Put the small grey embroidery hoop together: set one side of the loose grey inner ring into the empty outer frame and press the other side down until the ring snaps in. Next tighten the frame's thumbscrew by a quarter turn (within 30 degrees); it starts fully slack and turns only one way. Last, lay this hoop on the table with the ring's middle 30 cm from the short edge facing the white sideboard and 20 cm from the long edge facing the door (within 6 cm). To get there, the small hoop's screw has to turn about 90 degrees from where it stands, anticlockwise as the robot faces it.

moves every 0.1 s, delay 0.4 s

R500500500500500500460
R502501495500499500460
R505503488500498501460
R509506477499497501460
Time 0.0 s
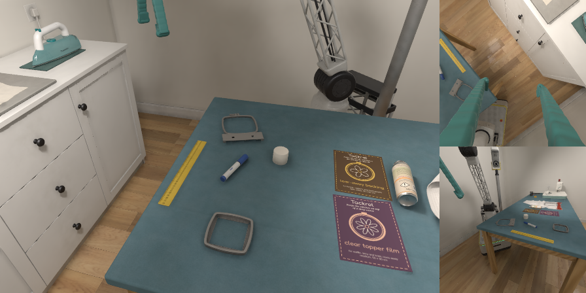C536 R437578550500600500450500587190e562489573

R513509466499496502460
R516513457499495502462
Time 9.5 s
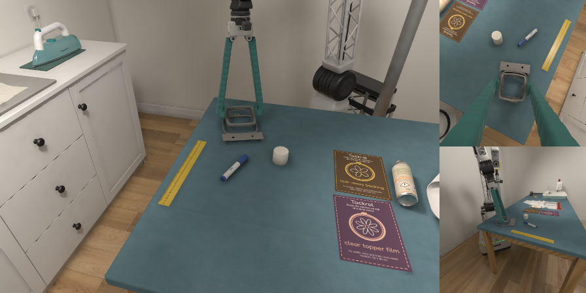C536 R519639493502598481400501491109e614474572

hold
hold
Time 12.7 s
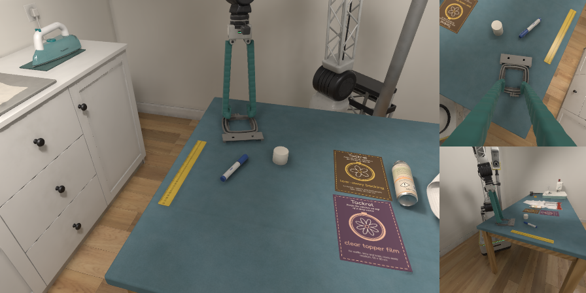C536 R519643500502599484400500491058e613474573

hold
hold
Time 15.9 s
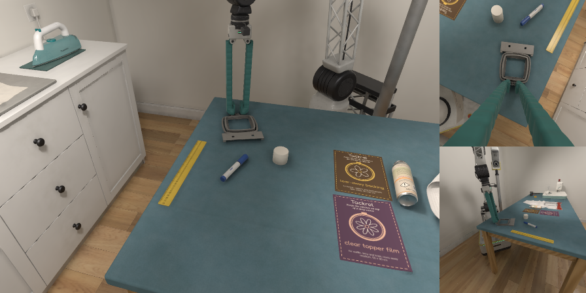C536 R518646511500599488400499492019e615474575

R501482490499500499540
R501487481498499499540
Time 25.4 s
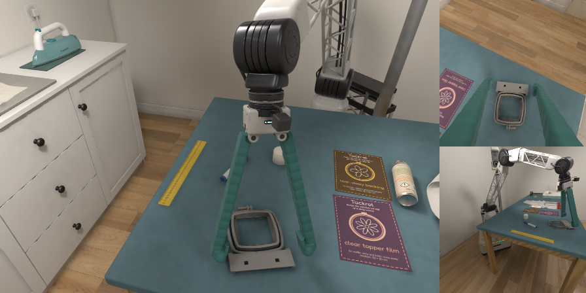C536 R524639348503595469400500491166e583511490

R500483500
R500489500
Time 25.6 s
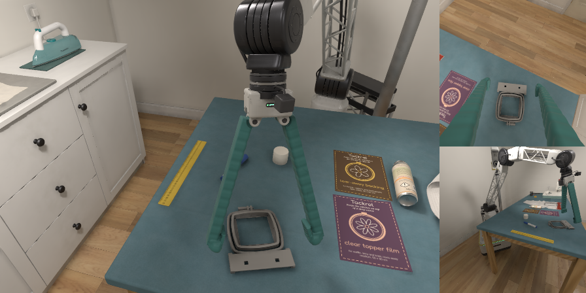C536 R524629348502595469400500491183e584510491

R500493500
R500496500
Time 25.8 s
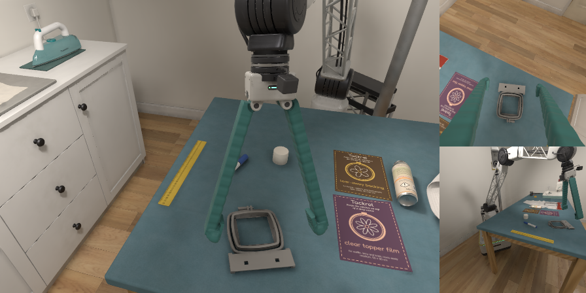C536 R524623348502595469400500491185e584509492

hold
hold
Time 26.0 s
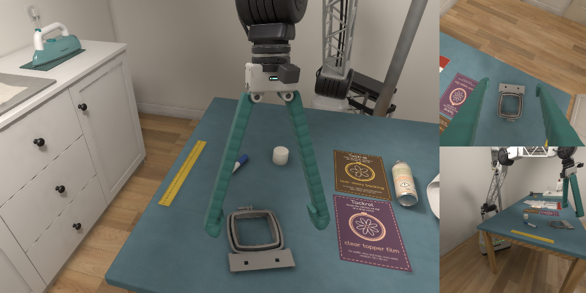C536 R524620348502595469400500491185e584509492

hold
hold
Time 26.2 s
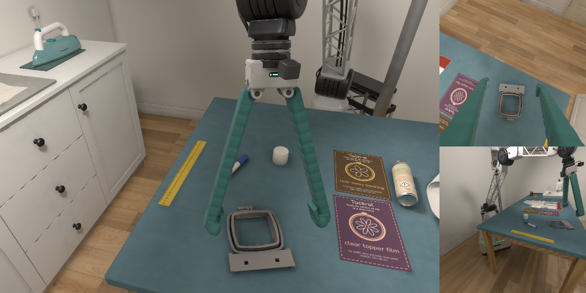C536 R524618348503595469400500491185e584509492

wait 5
R500499500
hold
hold
hold
hold
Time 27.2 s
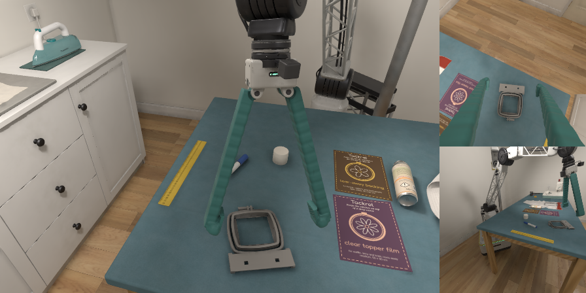C536 R524618348503595469400500491185e584509492

hold
hold
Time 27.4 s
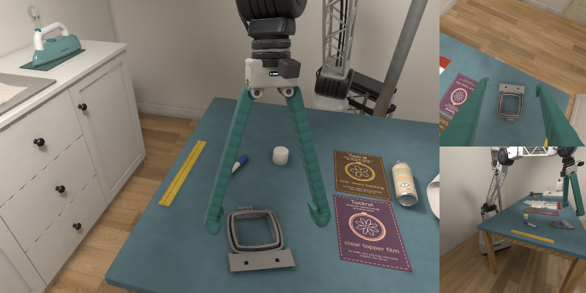C536 R524618348503595469400500491185e584509492

hold
hold
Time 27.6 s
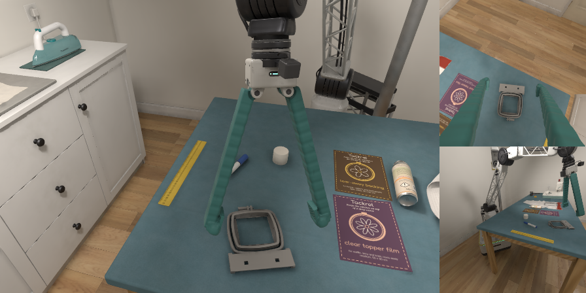C536 R524618348503595469400500491185e584509492

done
